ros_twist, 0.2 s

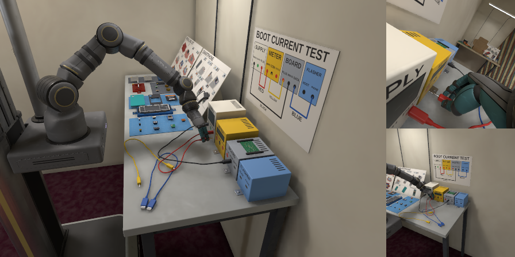R 554 -84 49, 30 -9 -95, -8 -99 7, 7, tips 13 30 104, 20 48 106, 4 50 105. Base. Camera 307 -847 541, 22 84 -49, 97 -24 2

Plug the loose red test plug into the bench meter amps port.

twist: {linear: {x: 0.018, y: 0.002, z: 0.002}, angular: {x: -0.02, y: 0.03, z: -0.28}}
gripper: {position: 0.000}
thumb: {thumb_x: 0.000, thumb_y: 0.000, thumb_z: 0.000}
index: {index_x: 0.000, index_y: 0.000, index_z: 0.000}
middle: {middle_x: 0.000, middle_y: 0.000, middle_z: 0.000}
cmd_vel: {linear: {x: 0.000, y: 0.000}, angular: {z: 0.00}}
